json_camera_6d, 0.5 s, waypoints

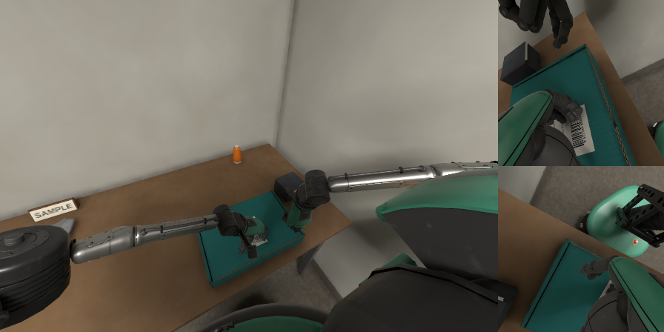R 148 146 584, -21 -2 98, 16 99 5, 96, tips 15 -12 123, 24 106 124, 6 106 126, -10 40 66, -21 39 59. L 15 280 596, -7 82 56, -80 29 -53, 81, tips 15 2 125, 21 -96 126, 4 -91 125, -12 -96 121, -28 -97 106. Base. Head -26 41. Camera 688, 0 -75 -66
{"right": {"position": [0.148, 0.146, 0.584], "rotation": [0.965, -0.170, 0.202, 0.162, 0.985, 0.053], "gripper": 0.096, "thumb": [0.015, -0.012, 0.123], "index": [0.024, 0.106, 0.124], "middle": [0.006, 0.106, 0.126], "ring": [-0.010, 0.040, 0.066], "little": [-0.021, 0.039, 0.059]}, "left": {"position": [0.015, 0.280, 0.596], "rotation": [0.595, 0.487, -0.639, -0.800, 0.288, -0.526], "gripper": 0.081, "thumb": [0.015, 0.002, 0.125], "index": [0.021, -0.096, 0.126], "middle": [0.004, -0.091, 0.125], "ring": [-0.012, -0.096, 0.121], "little": [-0.028, -0.097, 0.106]}, "base": [0.000, 0.000, 0.000], "head": [-0.449, 0.719]}

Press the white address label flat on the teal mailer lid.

{"right": {"position": [0.148, 0.145, 0.585], "rotation": [0.965, -0.169, 0.202, 0.162, 0.985, 0.052], "gripper": 0.096, "thumb": [0.015, -0.012, 0.123], "index": [0.024, 0.106, 0.124], "middle": [0.006, 0.107, 0.125], "ring": [-0.010, 0.040, 0.066], "little": [-0.021, 0.039, 0.059]}, "left": {"position": [0.025, 0.271, 0.612], "rotation": [0.594, 0.485, -0.642, -0.801, 0.280, -0.529], "gripper": 0.087, "thumb": [0.015, 0.003, 0.125], "index": [0.021, -0.096, 0.126], "middle": [0.004, -0.104, 0.125], "ring": [-0.012, -0.096, 0.121], "little": [-0.028, -0.097, 0.107]}, "base": [0.000, 0.000, 0.000], "head": [-0.450, 0.719]}
